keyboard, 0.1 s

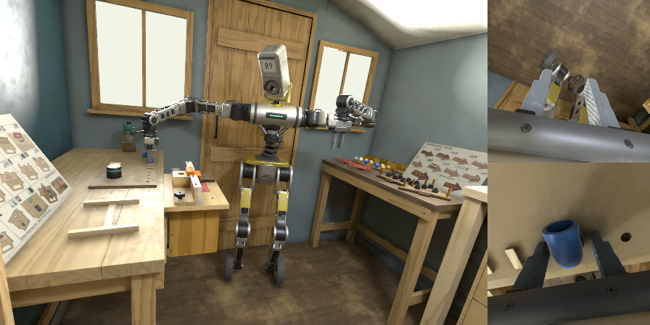R -469 341 1223, 0 100 0, -32 0 95, 52. L 462 159 1117, 0 100 -1, -86 -1 -52, 42. Base. Camera 1251, 2 25 97, 100 -10 0

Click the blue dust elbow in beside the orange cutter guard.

R> x40
